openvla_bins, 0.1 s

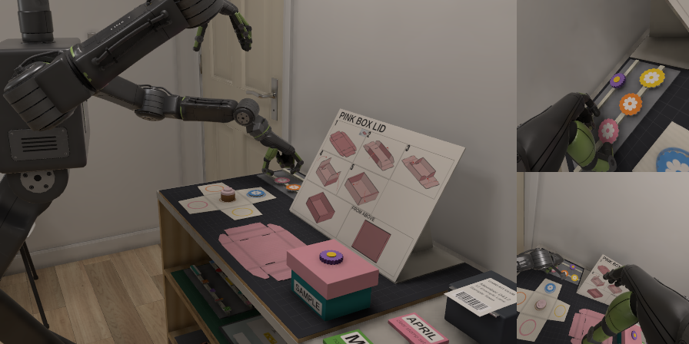R -89 -302 1260, 0 95 32, 96 -9 25, 96, tips 15 -12 123, 21 106 124, 4 106 125, -13 107 122, -28 104 102. L 71 11 1592, 0 95 32, -99 5 -15, 32, tips 16 -15 108, 16 -79 108, 6 -44 73, -10 -40 65, -22 -40 57. Base. Camera 1362, 0 -95 -32

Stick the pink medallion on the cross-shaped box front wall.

128 128 128 128 128 128 255 128 128 128 128 128 128 128 128 128 128 128 128 128 128 128 128 130 128 128 128 128 84 128 128 128 128 128 128 128 128 128 128 128 128 128 128 128 128 128 128
